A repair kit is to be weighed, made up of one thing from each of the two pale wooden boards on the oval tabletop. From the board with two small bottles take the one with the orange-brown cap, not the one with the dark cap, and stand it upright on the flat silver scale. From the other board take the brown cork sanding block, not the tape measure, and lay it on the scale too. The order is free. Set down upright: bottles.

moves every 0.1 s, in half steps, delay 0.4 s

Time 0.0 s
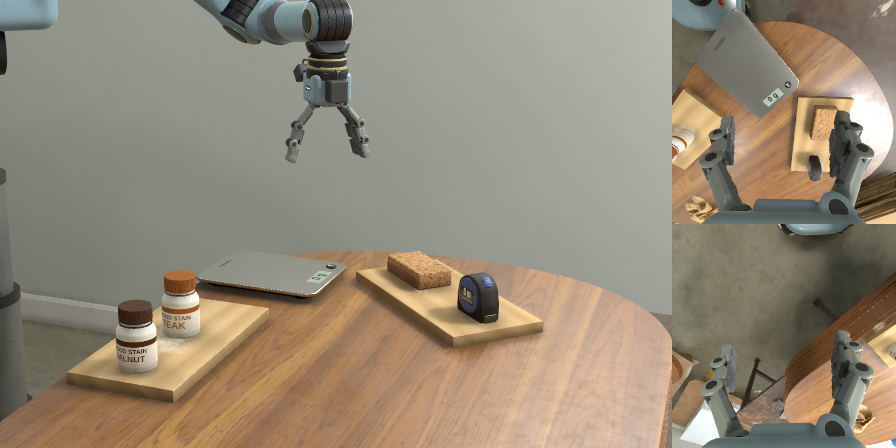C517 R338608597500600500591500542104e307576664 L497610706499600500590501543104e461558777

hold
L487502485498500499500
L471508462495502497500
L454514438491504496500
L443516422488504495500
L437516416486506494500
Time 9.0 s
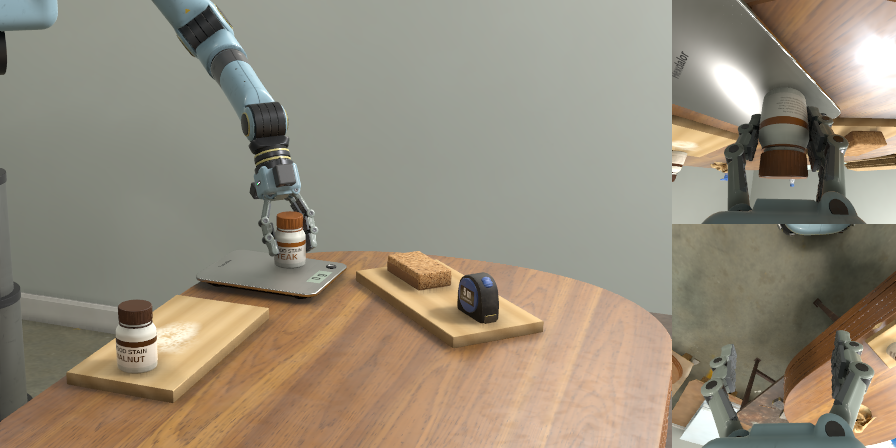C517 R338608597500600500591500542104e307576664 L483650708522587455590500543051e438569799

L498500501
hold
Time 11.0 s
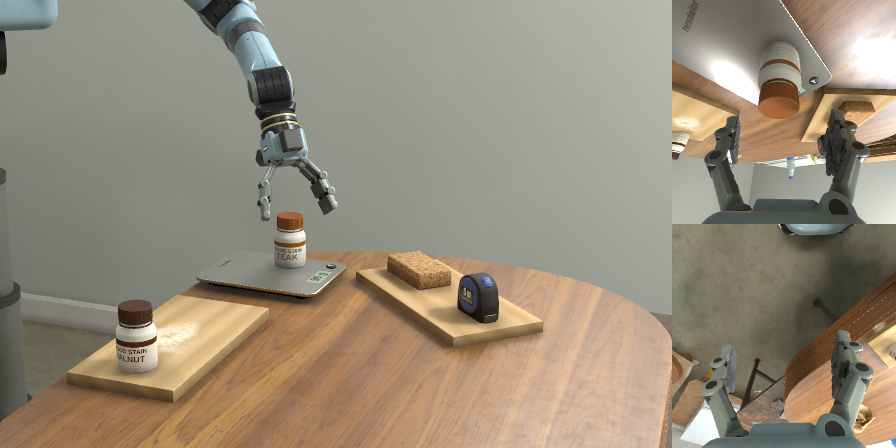C517 R338608597500600500591500542104e307576664 L489631705522587455590499543096e452555801

L599526499
L590526502
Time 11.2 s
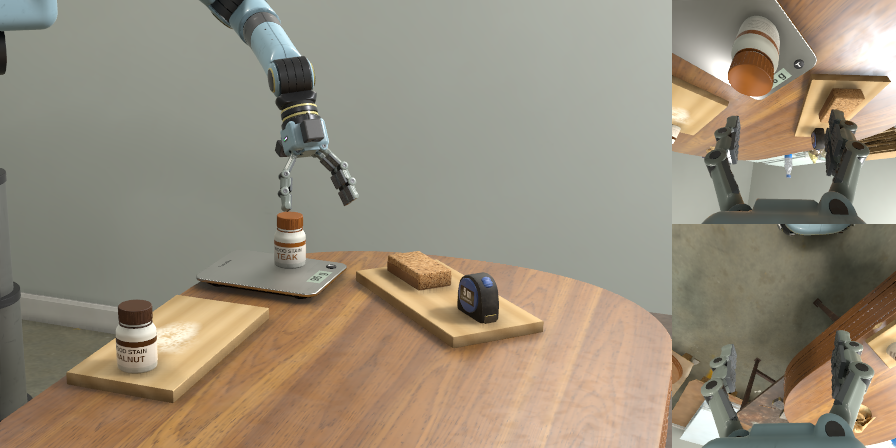C517 R338608597500600500591500542104e307576664 L500630704521587455590500543096e455554797

L577522501
L560518500
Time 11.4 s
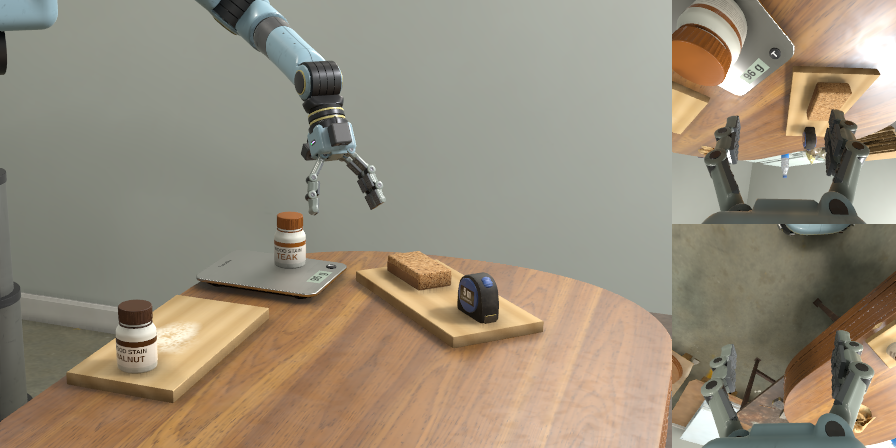C517 R338608597500600500591500542104e307576664 L509632703521587455591500542096e455556794

L542512501500498500500
L521506502
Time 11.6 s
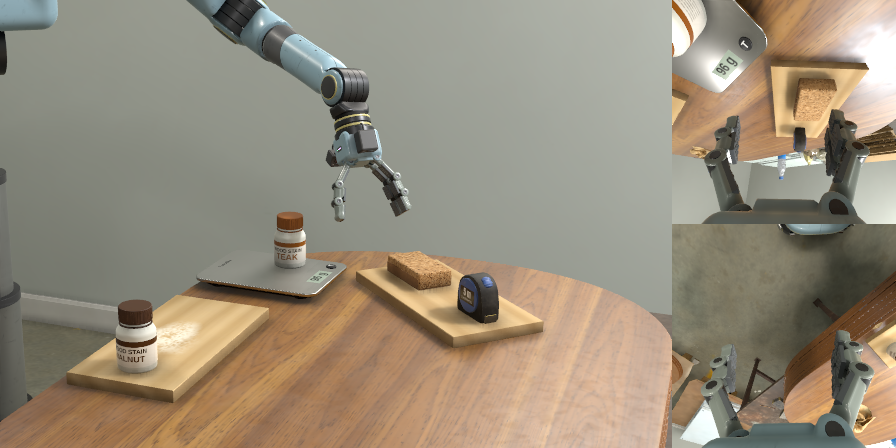C517 R338608597500600500591500542104e307576664 L519635703520587455591501542096e456559786

hold
hold
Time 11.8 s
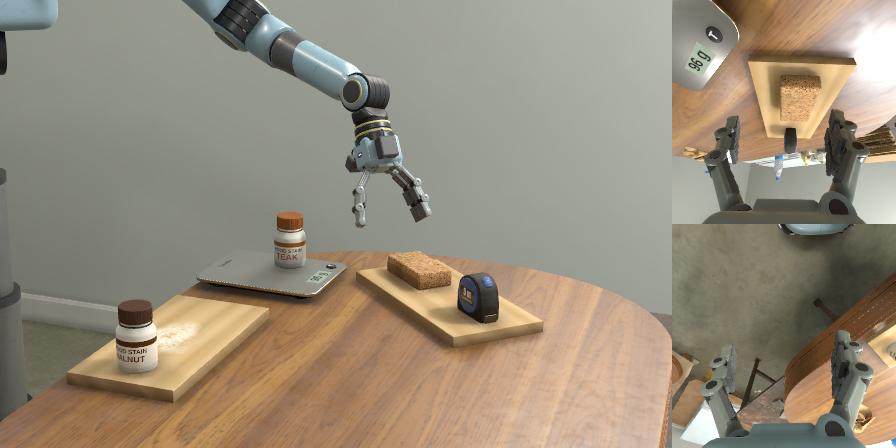C517 R338608597499600500591500542104e307576664 L527637703520587455591501542096e457561779

hold
hold
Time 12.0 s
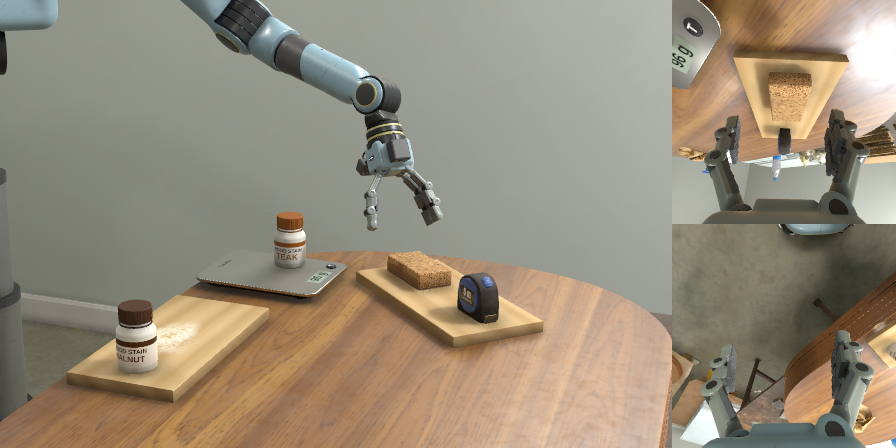C517 R338608597499600500591500542104e307576664 L531638703520587454590501543096e458562773

hold
L499500498
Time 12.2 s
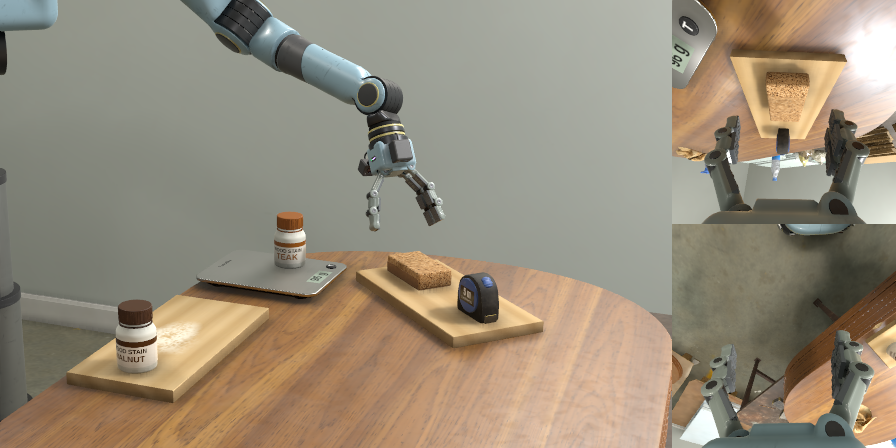C517 R338608597500600500591500542104e307576664 L531638703520587455590501543096e458562772

L498500499
hold
hold
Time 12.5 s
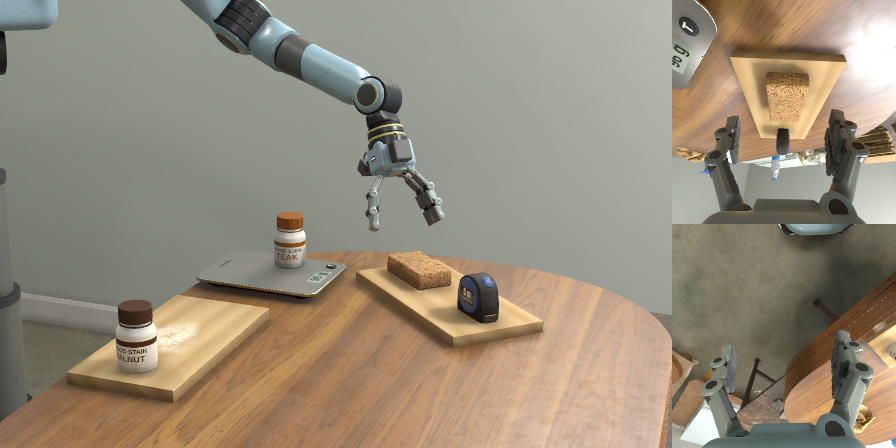C517 R338608597500600500591500542104e307576664 L531638703521587455590501543096e458562773

hold
L507522494499500498494
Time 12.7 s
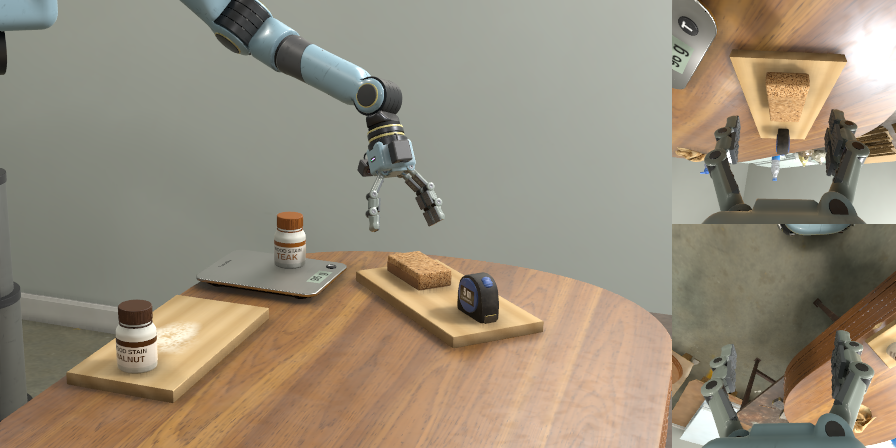C517 R338608597500600500591500542104e307576664 L531638703521587455590501543096e458562772

L511544487
L511552480
L511548480
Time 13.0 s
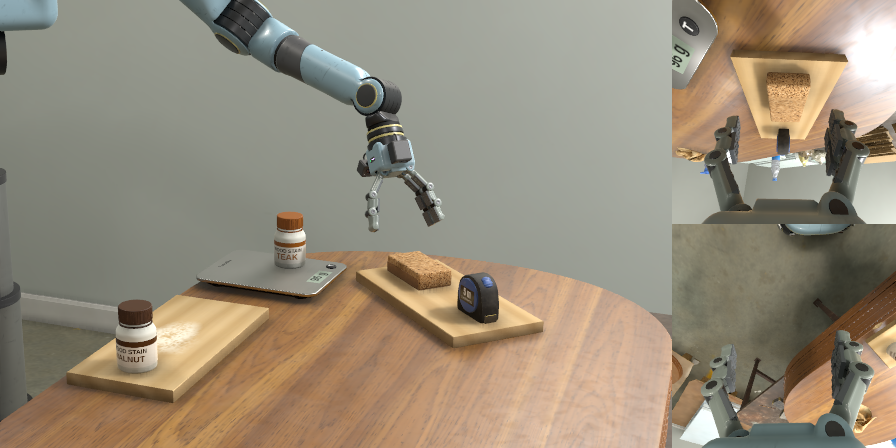C517 R338608597500600500591500542104e307576664 L531638703521587455590501543096e458562772

L508542485502500499500
L507532490
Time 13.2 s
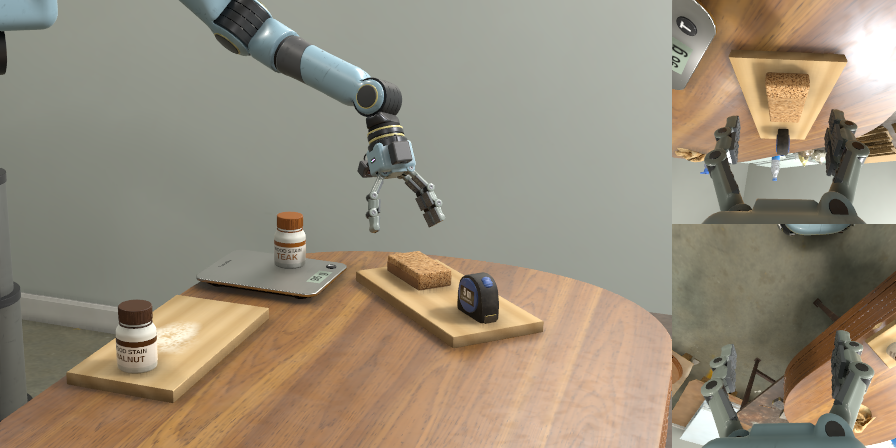C517 R338607597500600500591500542104e307576664 L532642702521586455590500543096e458564767

L503516495
hold
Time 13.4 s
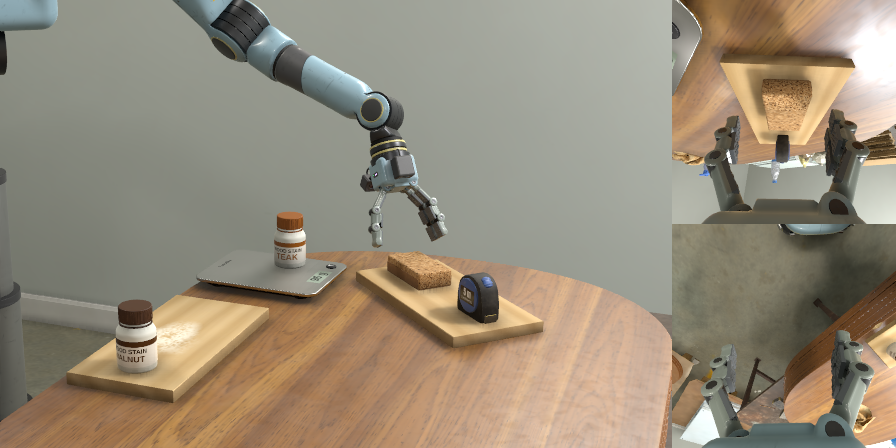C517 R338608597500600500591500542104e307576664 L533646700521586454590500543096e458564763

hold
hold
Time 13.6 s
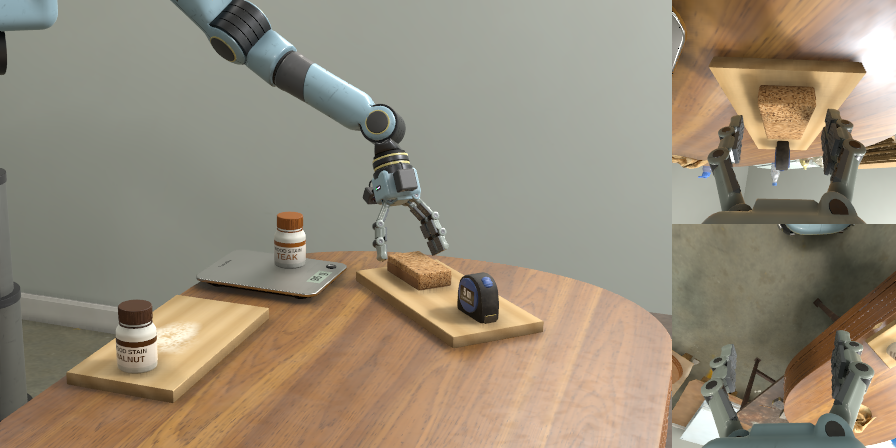C517 R338608597499600500591500542104e307576664 L534652698521587454591500542090e459562750

L500500500
L500500500500500500465
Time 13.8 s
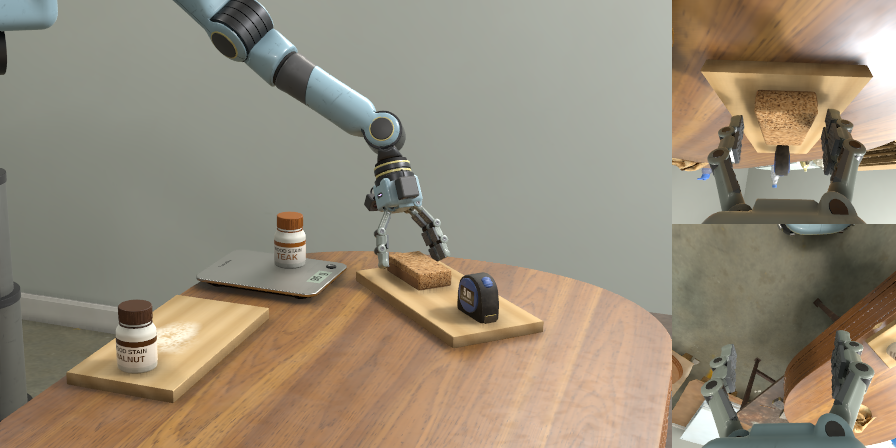C517 R338608597499600500591500542104e307576664 L534653698521587455591500542090e459561749

hold
hold
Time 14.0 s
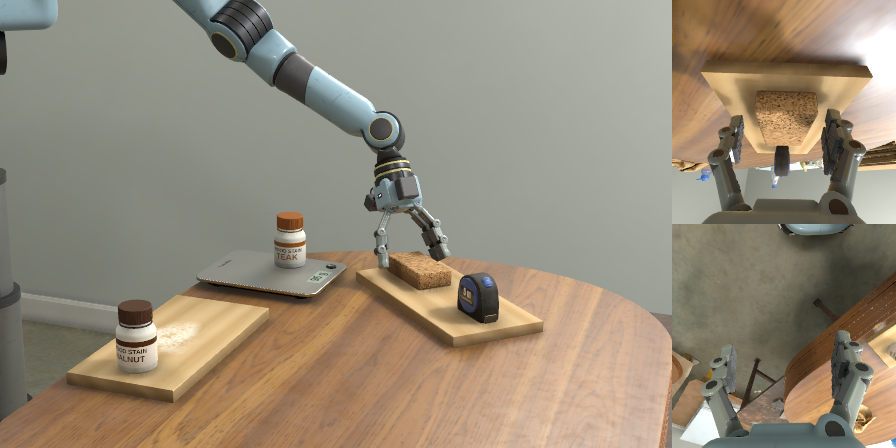C517 R338608597500600500591500542104e307576664 L534653698521587455591500542090e459561749

hold
hold
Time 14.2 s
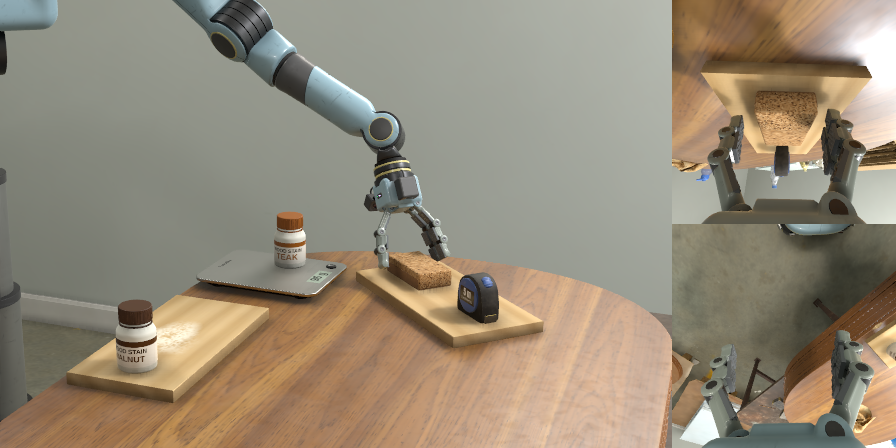C517 R338608597500600500591500542104e307576664 L534653698521587455591500543090e459561749

hold
hold
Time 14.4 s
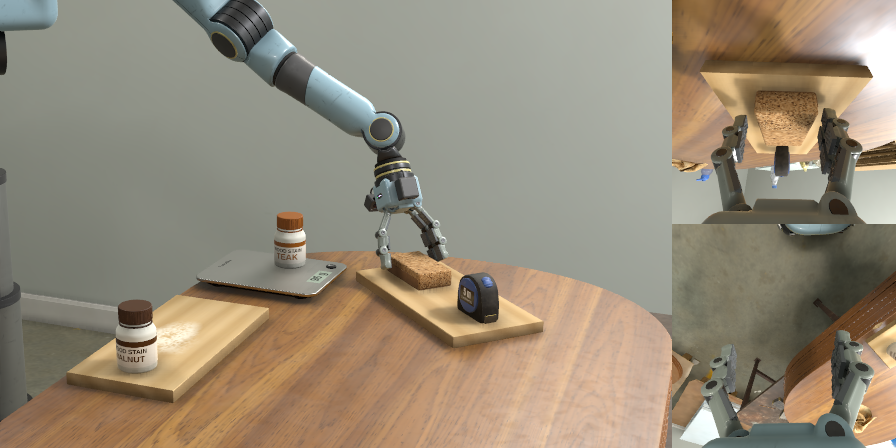C517 R338608597500600500591500542104e307576664 L534653698521587455591500542077e459561748

L500500500500500500494
hold
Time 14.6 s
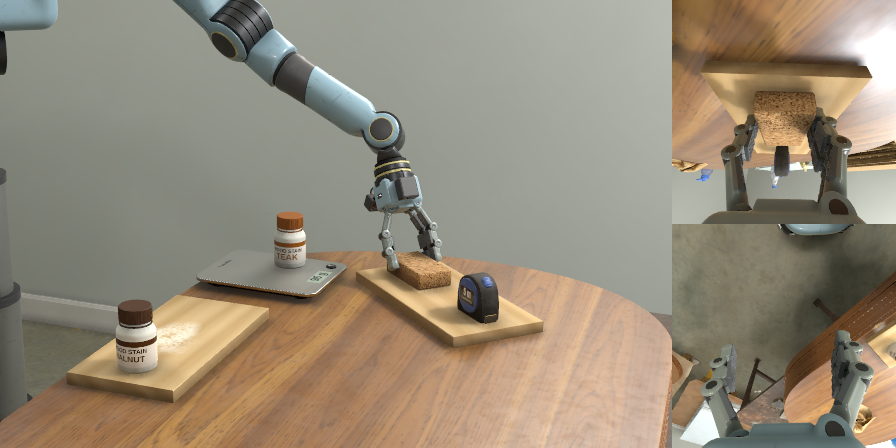C517 R338608597500600500591500542104e307576664 L534653698521587455591500542060e459561749

hold
hold
hold
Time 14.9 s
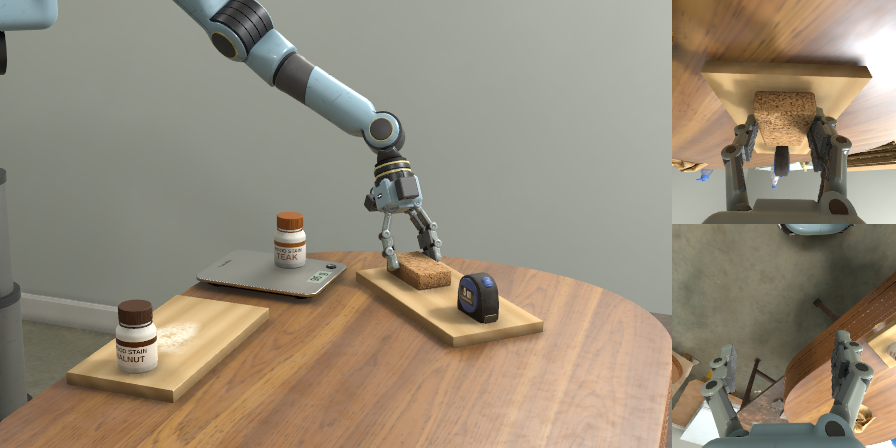C517 R338608597500600500591500542104e307576664 L534653698521587455591500542060e459561748

L500480500
L500460500
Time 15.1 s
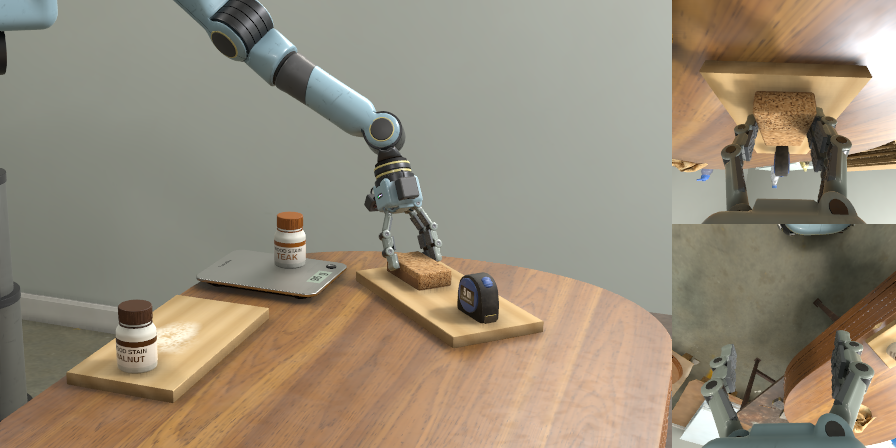C517 R338608597500600500591500542104e307576664 L534653698521587455591500542060e459561748

L499444502
L496446501
L498466501
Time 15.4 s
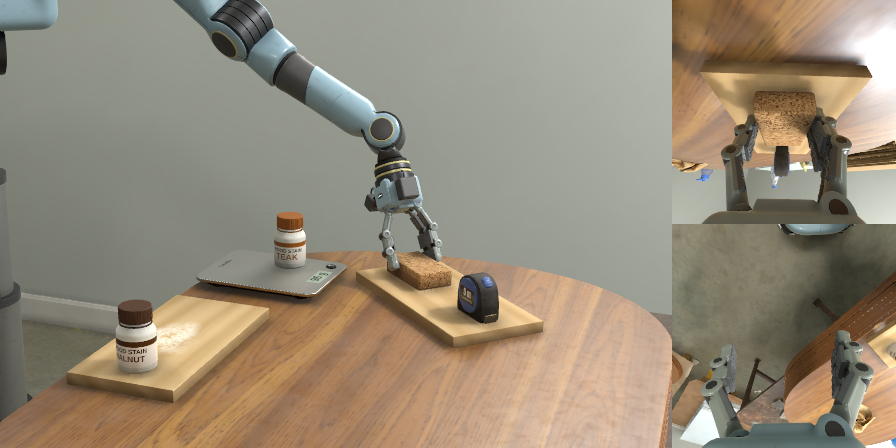C517 R338608597500600500591500542104e307576664 L534653698521587455591500542060e459561748

L499488498
hold
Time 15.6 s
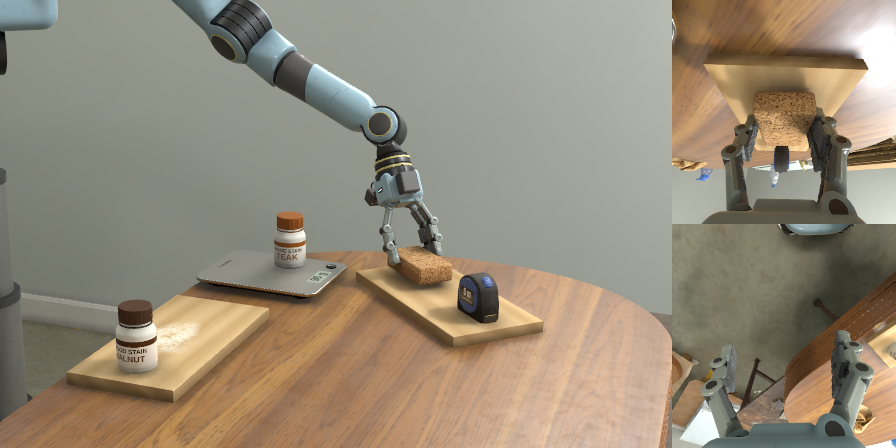C517 R338608597500600501591500542104e307576664 L535648698521587455590500543060e458563758

hold
L482484501499496498500
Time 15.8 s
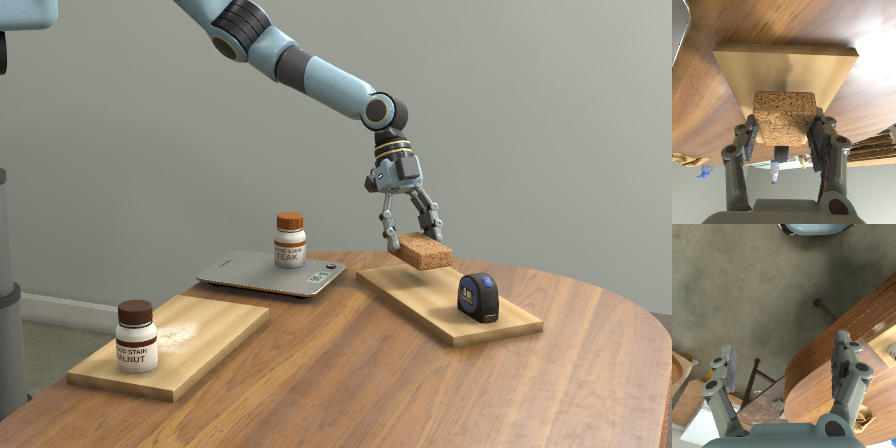C517 R338607597500600500591500542104e307576664 L534643698522587455590499543060e458563761

L463470500499492498500
L450464499500490500500
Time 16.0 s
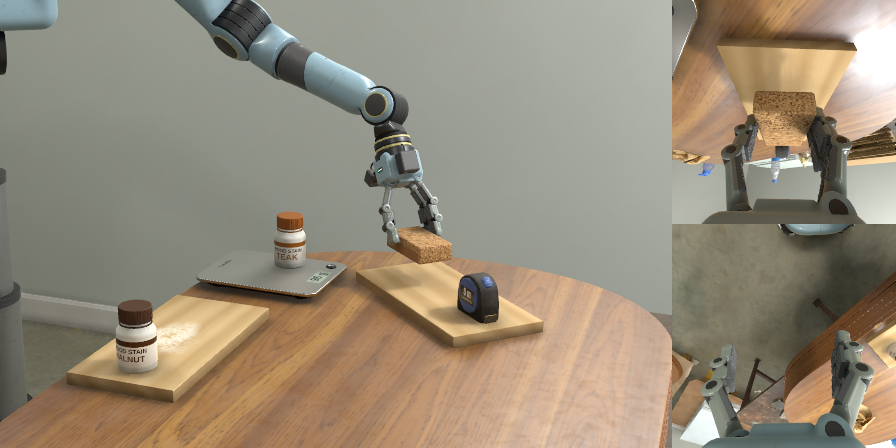C517 R338608597500600500591500542104e307576664 L534642698521587455591500543060e459563762

L448462500498490501500
L448462498498488501500
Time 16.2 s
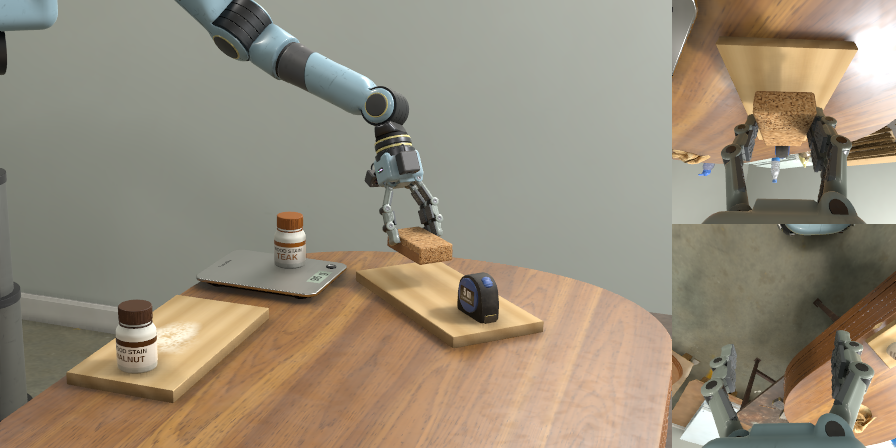C517 R338608597499600500591500542104e307576664 L534641698521587455590500543060e458563765

L449464497499486502500
L448464498499484502500
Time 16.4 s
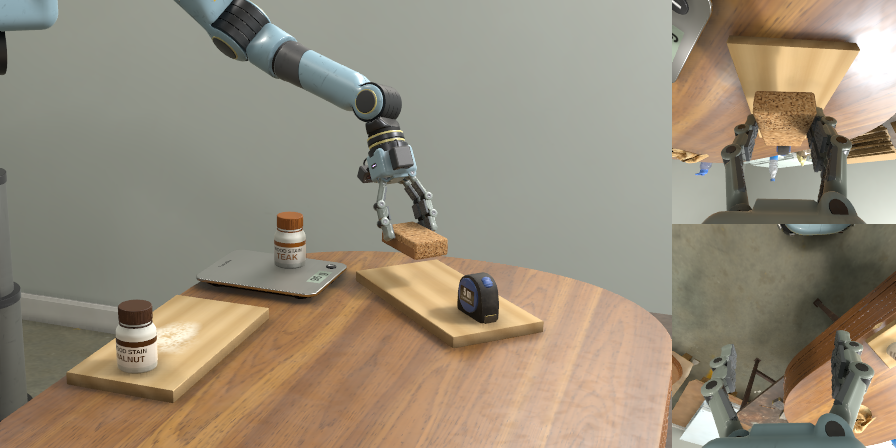C517 R338608597499600501591500542104e307576664 L531639698524587456589499545060e457564769

L446466499500482500500
L439468498500480500500
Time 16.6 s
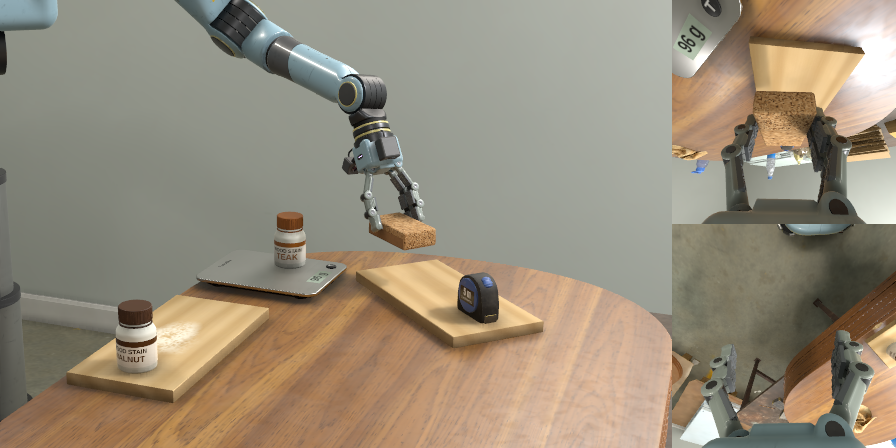C517 R338608597500600500591500542104e307576664 L524634698526586457586499550060e456563779

L433472498500478500500
L423478499501474502500
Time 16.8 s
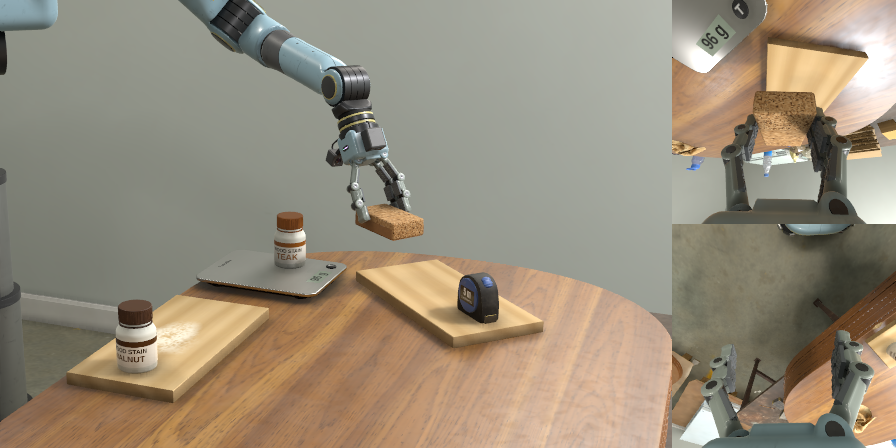C517 R338608597499600500591500542104e307576664 L518630698528586458583499555060e455561784

L410484498499470502500
L399490497498468501500
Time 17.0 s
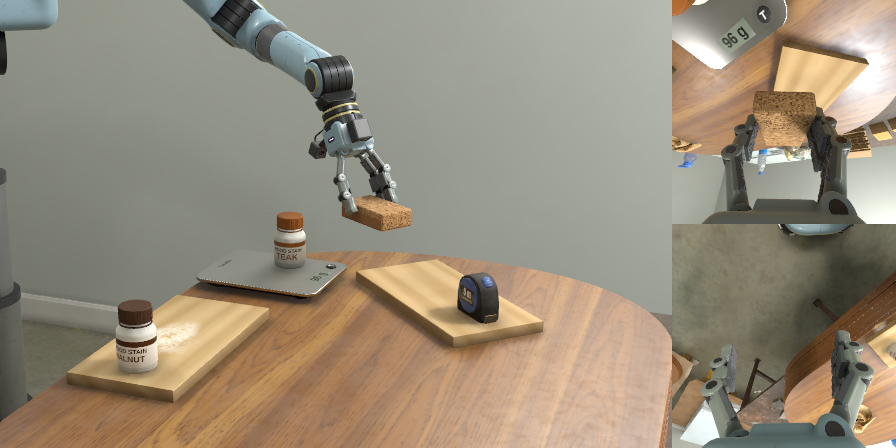C517 R338608597499600500591500542104e307576664 L512626697531586461579499561060e455560788

L395492496500468500500
L393492497500468500500
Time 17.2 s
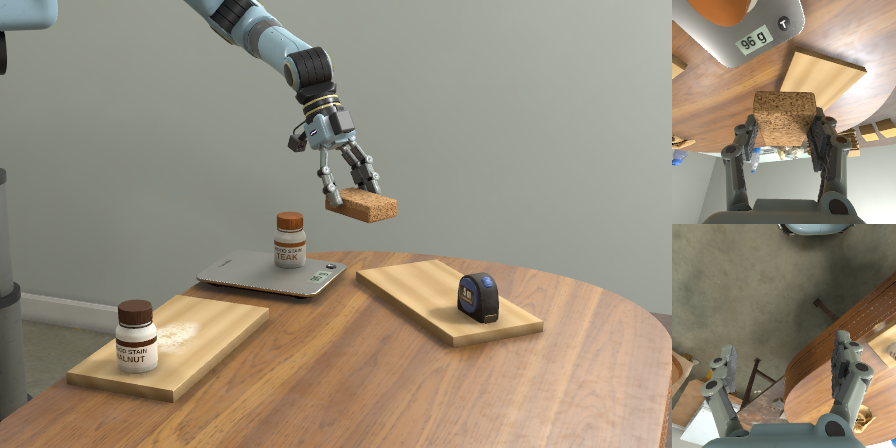C517 R338608597499600500591500542104e307576664 L506624697534586463575499566060e454560789

L393496497500468500500
L399518497501472502500
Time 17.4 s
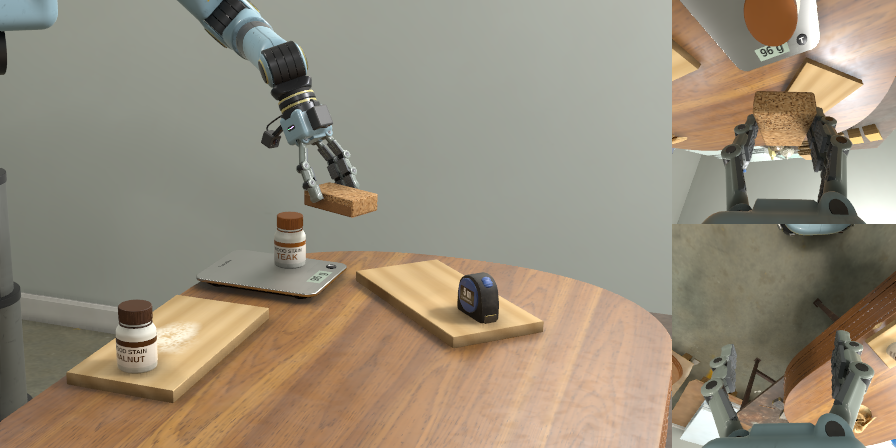C517 R338608597499600500591500542104e307576664 L497622697537587466567500574060e450563791

L412544498501476502500
L443574497500484500500
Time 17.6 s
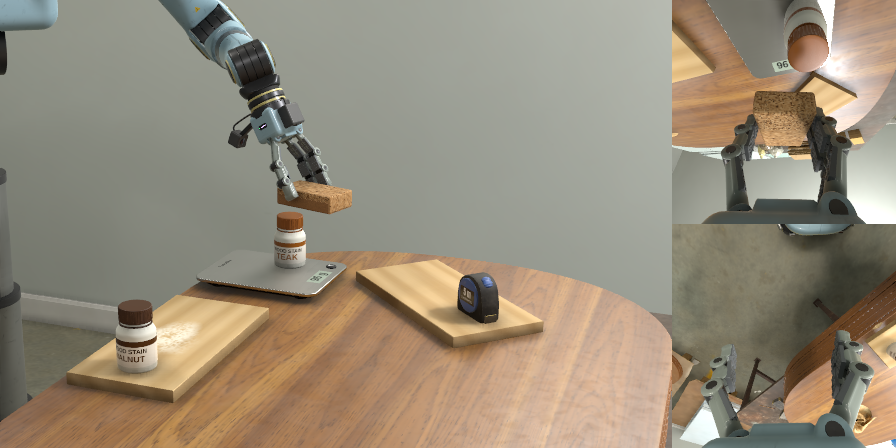C517 R338608597499600500591500542104e307576664 L483621697542586472556500583060e437574789

L475594499500492500500
L494596500
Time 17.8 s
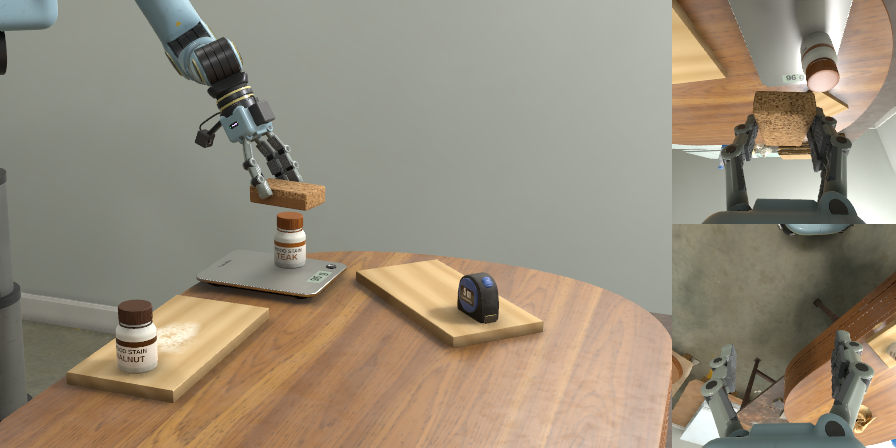C517 R338608597499600500591500542104e307576664 L474620697545586476548500588060e430579787

L500584500
L501564502
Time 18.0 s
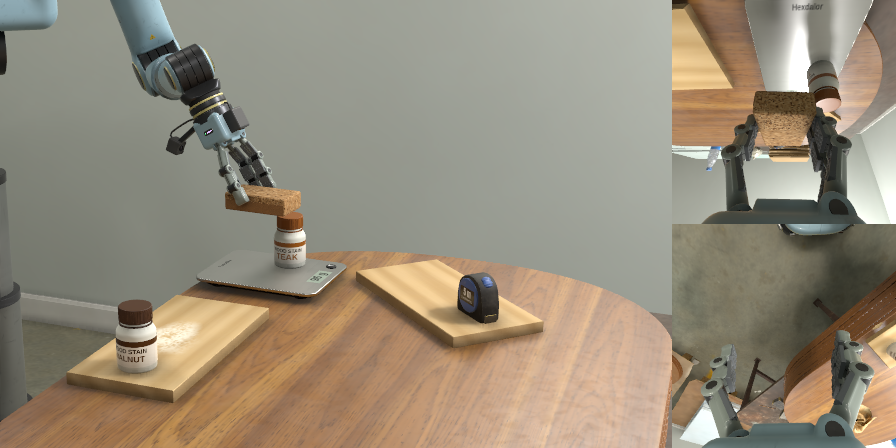C517 R338608597500600500591500542104e307576664 L463627696546586481538500592060e409587781

L498544501
L500524500
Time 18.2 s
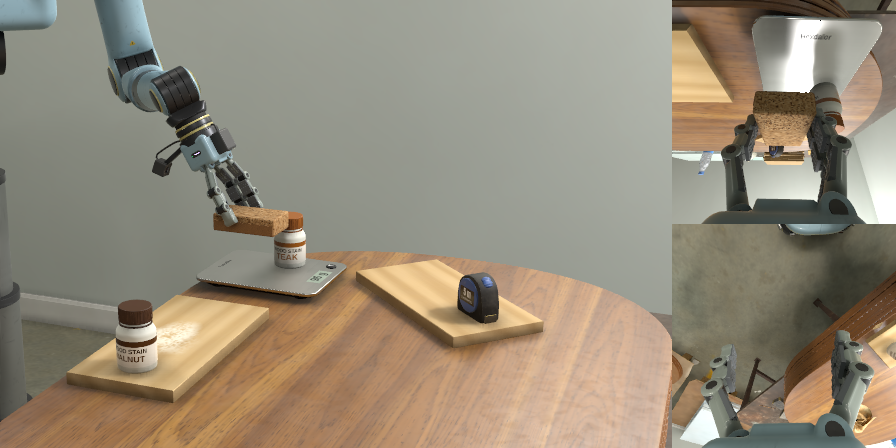C517 R338608597500600500591500542104e307576664 L462637696547586482536500593060e405588780

hold
hold
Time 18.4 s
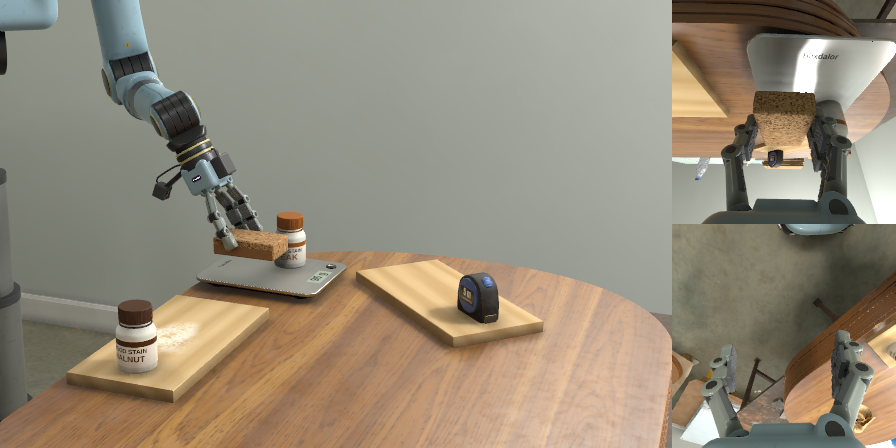C517 R338608597499600500591500542104e307576664 L462644696547586482536500593060e404588779

hold
hold
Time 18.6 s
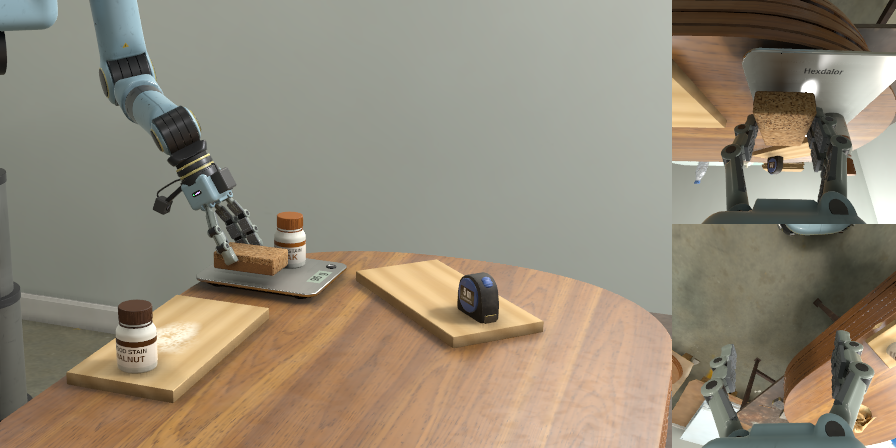C517 R338608597500600500591500542104e307576664 L462650696547586482536500593060e403589778

hold
hold
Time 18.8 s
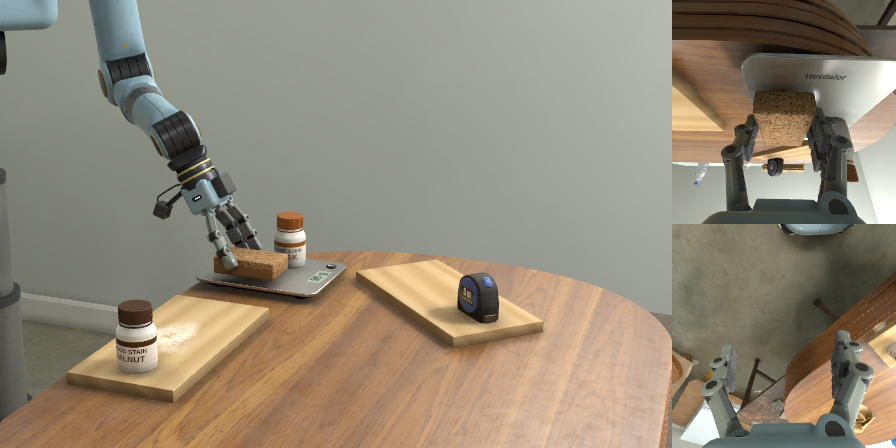C517 R338608597500600500591500542104e307576664 L462650696547586482536500593060e403589778

L501498502
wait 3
L500502500
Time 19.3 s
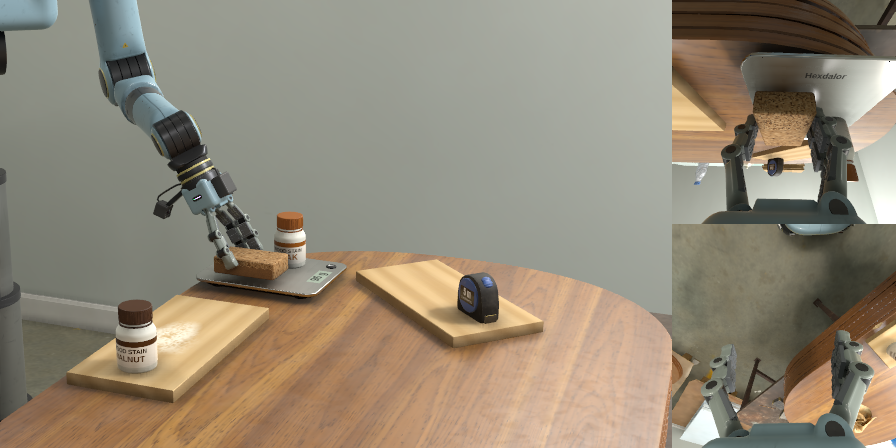C517 R338608597500600500591500542104e307576664 L462650696547586482537500593060e403589778

L500506500
L500508500
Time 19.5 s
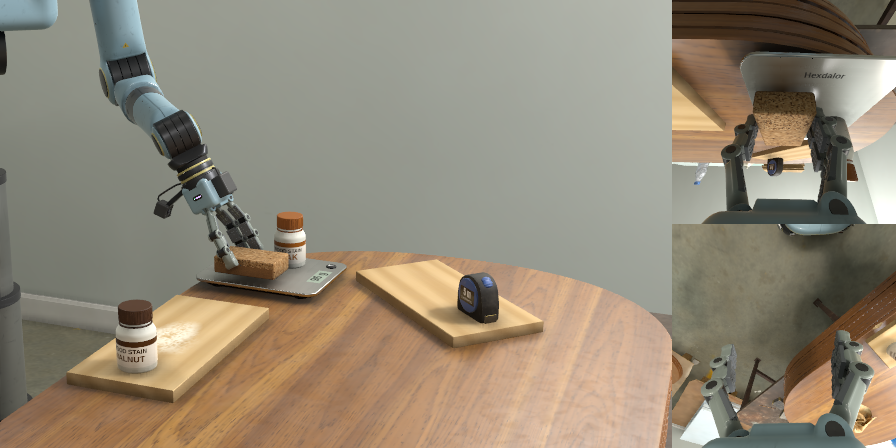C517 R338608597500600500591500542104e307576664 L462650696547586482537500593060e403589778

L500510500
L498512501
L498510501
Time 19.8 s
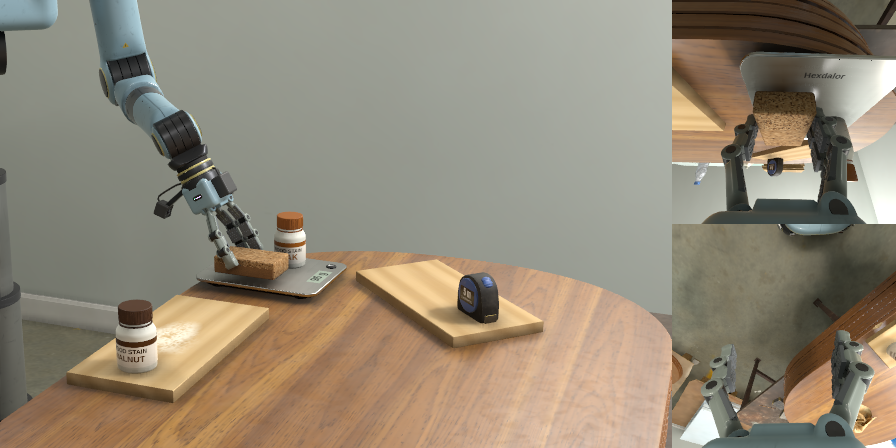C517 R338608597500600500591500542104e307576664 L462651696547586482537500593060e403589778

L500500500
hold
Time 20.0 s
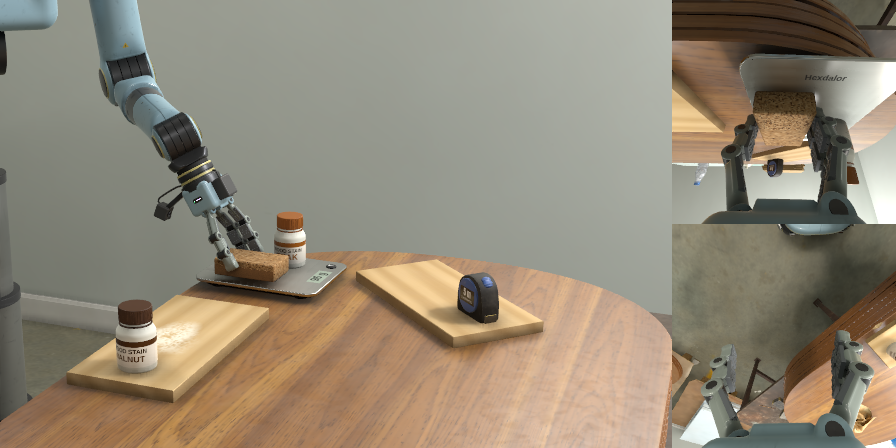C517 R338608597500600500591500542104e307576664 L462651696547586482537500593060e403589778

hold
hold
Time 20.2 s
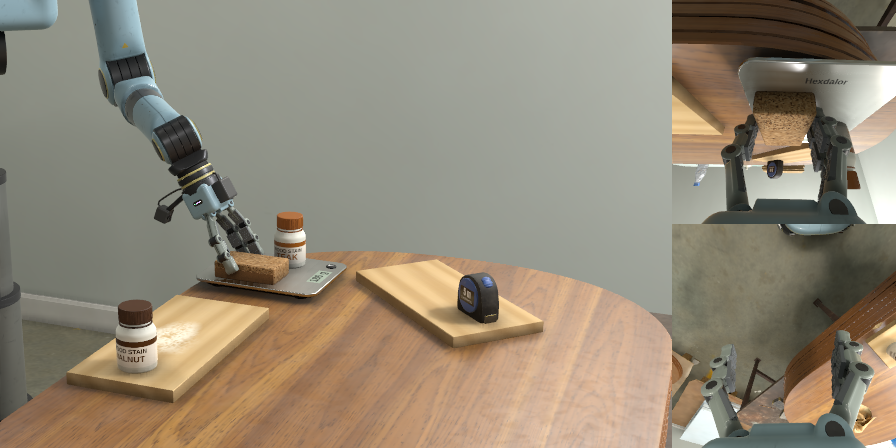C517 R338608597500600500591500542104e307576664 L462652696547586482537500593060e403589778

hold
hold
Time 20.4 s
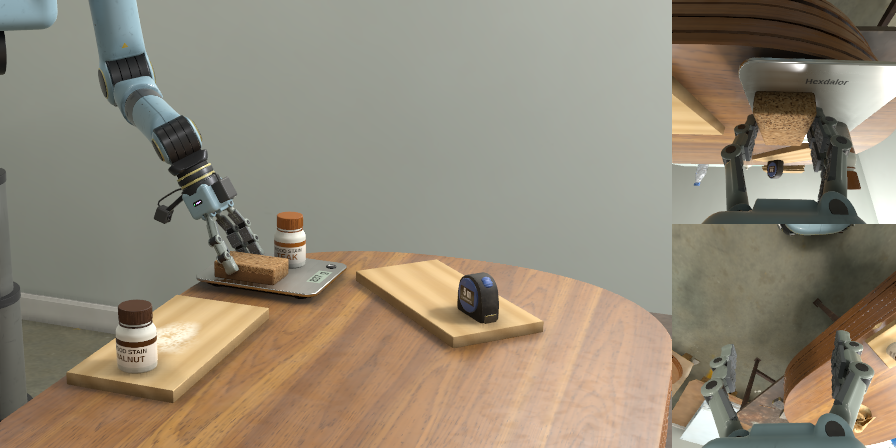C517 R338608597500600500591500542104e307576664 L462653696547586482537500593060e403589778

L499498502500500500515
hold
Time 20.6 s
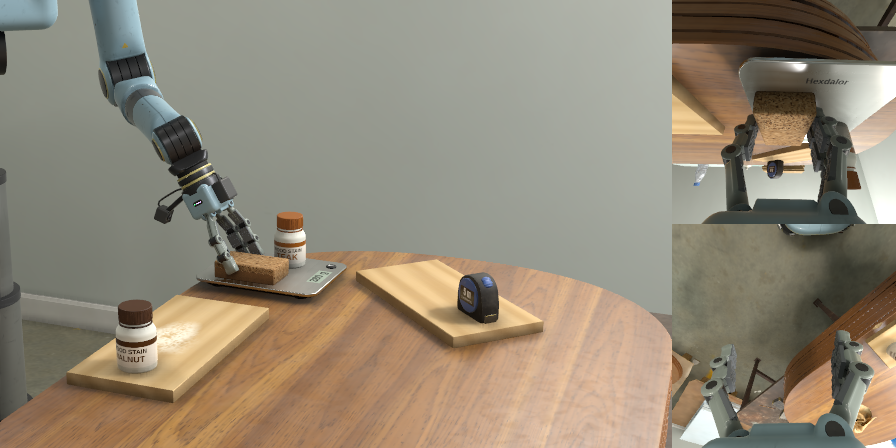C517 R338608597500600500591500542104e307576664 L462653696547586482537500593060e403589778

L500500500
hold
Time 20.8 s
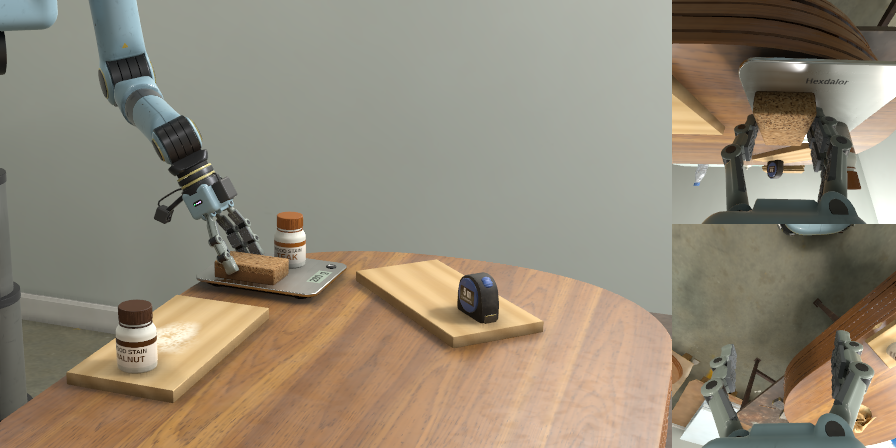C517 R338608597500600500591500542104e307576664 L462653696547586482537500593060e403589778

hold
hold
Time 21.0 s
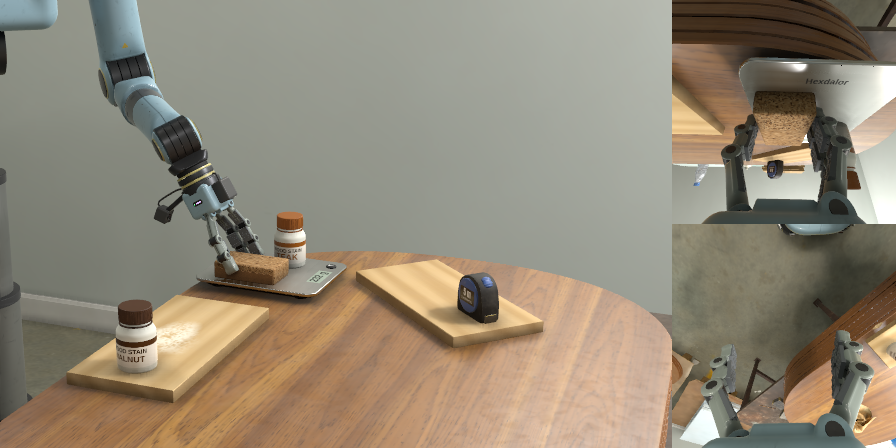C517 R338608597500600500591500542104e307576664 L462652696547587482537500593065e403589778

L498466501
L493434498
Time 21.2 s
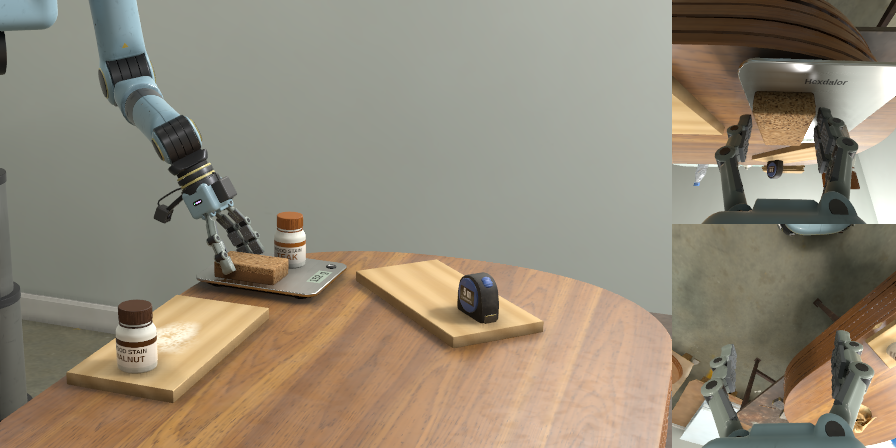C517 R338608597500600500591500542104e307576664 L462653696547586482537500593075e403589778

L483412492
L473406485
